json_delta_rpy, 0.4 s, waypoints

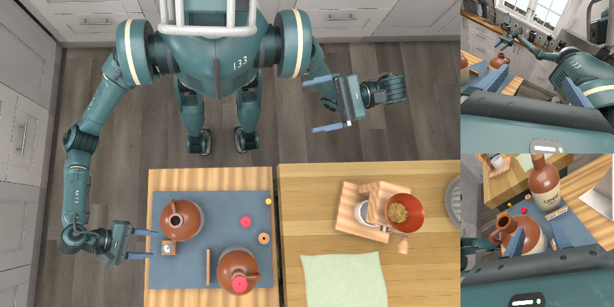R 573 -229 241, 18 81 -56, 95 -29 -11, 52. L 249 237 425, 12 -99 -7, -97 -13 18, 110. Base. Camera 502 5 1111, -21 2 -98, 7 100 0

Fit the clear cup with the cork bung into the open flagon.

{"right": {"position": {"x": 48.8, "y": 12.2, "z": -74.3}, "rotation": {"roll": -16.5, "pitch": -2.3, "yaw": 3.5}}, "left": {"position": {"x": -0.1, "y": 0.1, "z": 0.0}}, "base": {"forward": -0.1, "left": 0.1, "turn_left": 0.0}}
